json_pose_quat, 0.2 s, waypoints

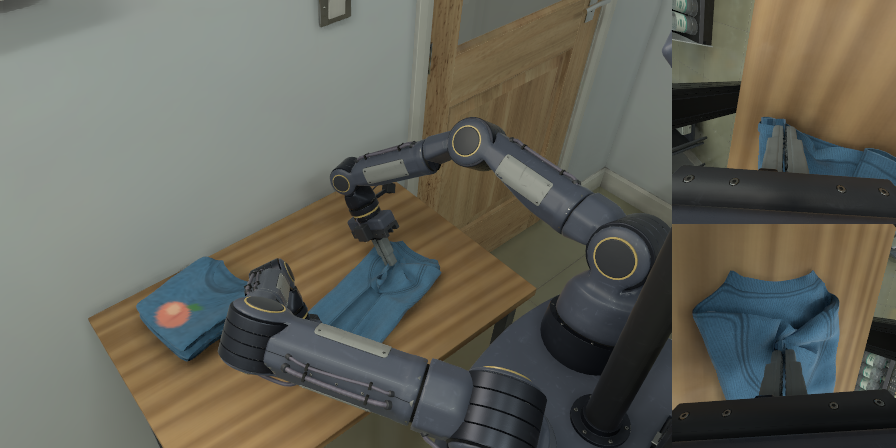R 528 -169 34, -55 -1 -84, -84 -5 55, 3. L 438 153 26, -54 0 -84, 84 5 -54, 2. Base. Camera -76 630 1105, 50 -52 -69, -73 -68 -2
{"right": {"position": [0.528, -0.169, 0.034], "rotation": [0.199, 0.695, -0.660, -0.205], "gripper": 0.003}, "left": {"position": [0.438, 0.153, 0.026], "rotation": [0.205, -0.660, -0.696, 0.195], "gripper": 0.002}, "base": [0.000, 0.000, 0.000]}

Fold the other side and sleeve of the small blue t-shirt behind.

{"right": {"position": [0.525, -0.170, 0.032], "rotation": [0.199, 0.695, -0.660, -0.204], "gripper": 0.004}, "left": {"gripper": 0.003}}
